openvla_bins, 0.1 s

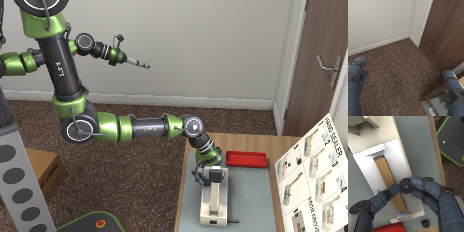R 117 226 1234, 1 81 59, -94 -20 29, 18, tips 0 -18 145, 12 17 146, -12 16 146. L -173 -235 1510, 54 7 84, 77 36 -52, 126, tips 0 75 145, 12 -74 147, -12 -74 147. Base. Camera 1010, -3 -80 -60

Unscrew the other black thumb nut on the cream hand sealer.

128 128 128 127 116 119 7 128 128 128 128 128 128 128 128 128 128 128 128 128 128 128 255 128 128 128 128 128 128 128 128 128 128 128 128
